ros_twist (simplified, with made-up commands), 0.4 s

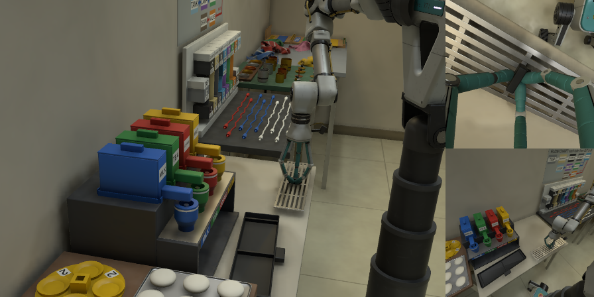R 214 -337 35, 0 0 -100, 43 90 0, 8, tips 0 -15 198, 6 5 197, -6 5 197. Base. Camera 765 1079 742, -20 -91 -37, -98 20 3

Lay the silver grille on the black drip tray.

twist: {linear: {x: 0.114, y: 0.184, z: 0.047}, angular: {x: -0.04, y: 0.01, z: 0.03}}
gripper: {position: 0.000}
thumb: {thumb_x: 0.000, thumb_y: 0.000, thumb_z: 0.000}
index: {index_x: 0.005, index_y: -0.001, index_z: 0.000}
middle: {middle_x: -0.003, middle_y: -0.001, middle_z: 0.001}
cmd_vel: {linear: {x: 0.000, y: 0.000}, angular: {z: 0.000}}
